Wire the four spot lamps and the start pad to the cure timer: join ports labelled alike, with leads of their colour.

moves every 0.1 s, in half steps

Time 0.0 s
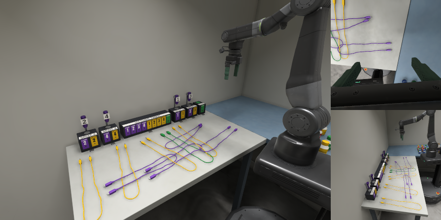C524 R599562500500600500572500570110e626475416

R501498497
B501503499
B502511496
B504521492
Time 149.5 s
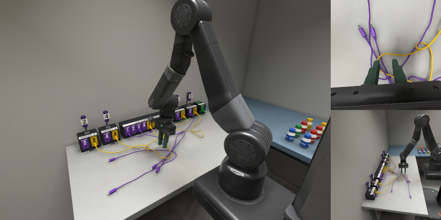C524 R491632421486598487433500574026e519489395

R455532408500470500500
R460530421498476501500
R470524441498484501500
R484514465499492503500
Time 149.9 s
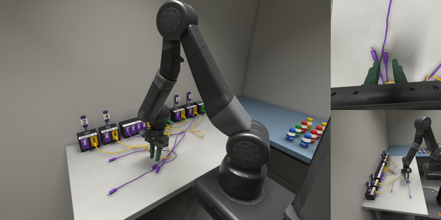C524 R482638405488598485422500563026e508493388

R497504486
R501500497500500500500
hold
hold
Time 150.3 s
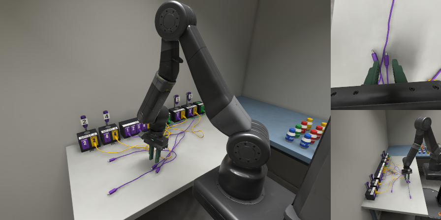C524 R482639404488598485422500562026e507493387

R503514501500502500488
R503528503
R501532504
R501530502
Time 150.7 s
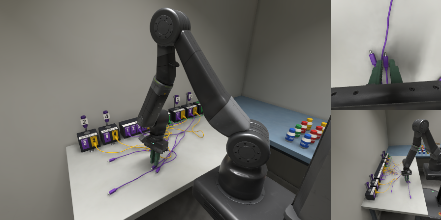C524 R482645405488598485422500563014e503497390

R502524499
R502516499
hold
hold
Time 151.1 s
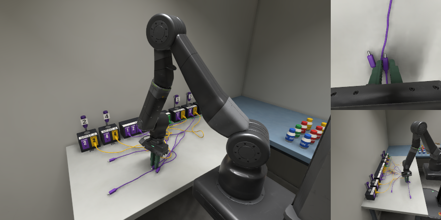C524 R482648405488598485422500563014e500500392

R502498499501502502485
hold
R502500499500500500500
hold
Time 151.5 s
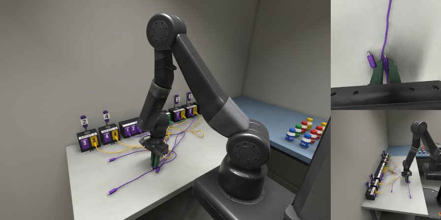C524 R482648405488598485423500563011e500500392

hold
hold
R496476501
R491450506500502500500
R488428509500510500500
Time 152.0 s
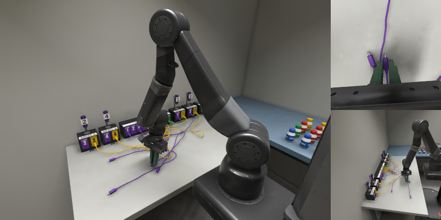C524 R481643406488598485423500564010e503496390

R484416513500522500500
R482418524500534500500
R482432537500542500500
R482452552500548500500
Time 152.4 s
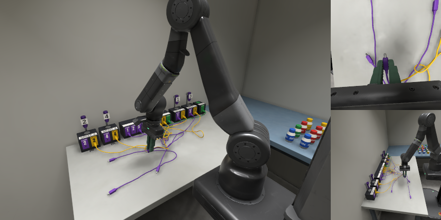C524 R477626411484598488440500580010e516487384

R483468565500552500500
R487482570500554500500
R489492569500556500500
R489498569502558499500
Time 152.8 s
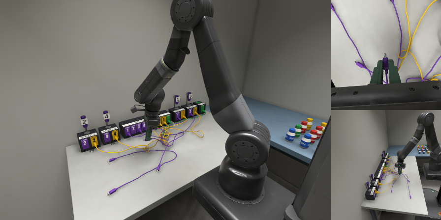C524 R473621426481598495478501598010e518487388

R489502569502558499500
R491504568502558499500
R491502568500558500500
R493504569500558500500
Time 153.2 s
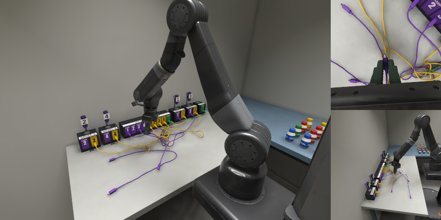C524 R471622442482598504523501597010e515490394

R494506571502558499500
R494510571502556499500
R497512572500554500500
R497522574501554502500
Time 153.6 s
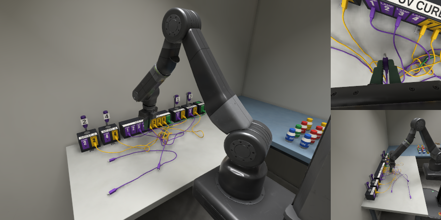C524 R469624458486598511561500579011e512496402

R497532572503550501500
R494548567502542499500
R495558558500532500500
R495556541500518500500
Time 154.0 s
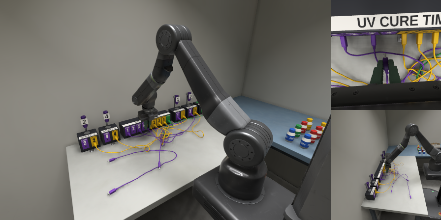C524 R468635473490598515583500555011e505507412

R497544525
R498522512
hold
R501498497
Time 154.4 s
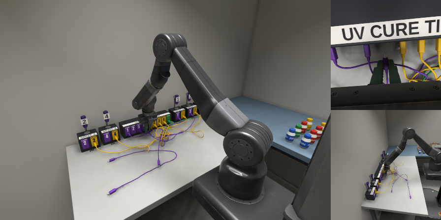C524 R467641477491598515585500553011e503512416

hold
hold
hold
R502498499
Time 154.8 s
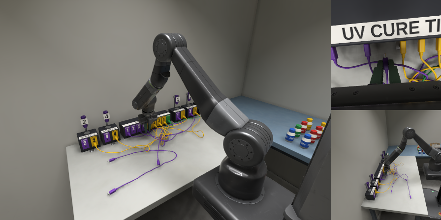C524 R467641477491598515585500553011e503512416

R503498501
hold
hold
hold
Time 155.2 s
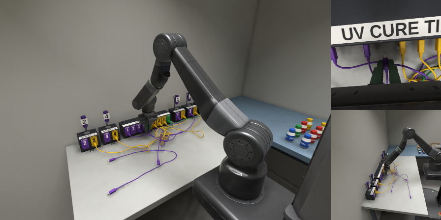C524 R467641477491598515585500553011e503512416

hold
hold
hold
hold
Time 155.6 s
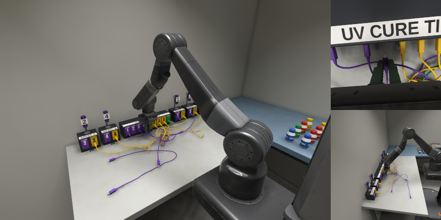C524 R467641477491598515585500553011e503512416

R497498508
R490498519
R486498525
R486498525
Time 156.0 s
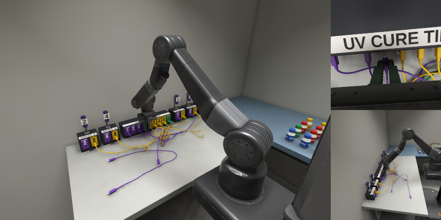C524 R465641480491598515585500553010e502514418

R488498520
R491498516501500502500
R490500517
R487500520
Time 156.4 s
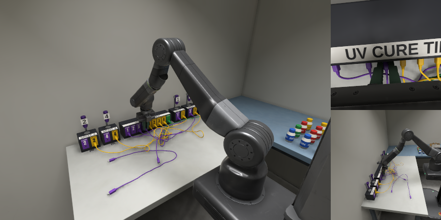C524 R464641483491599514585500553010e501516419

R488500520
hold
hold
R499500503
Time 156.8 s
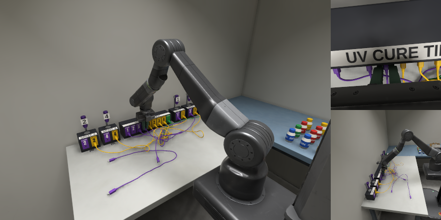C524 R463641484491599514585500553010e501517420

R503500497
R504498494
hold
hold
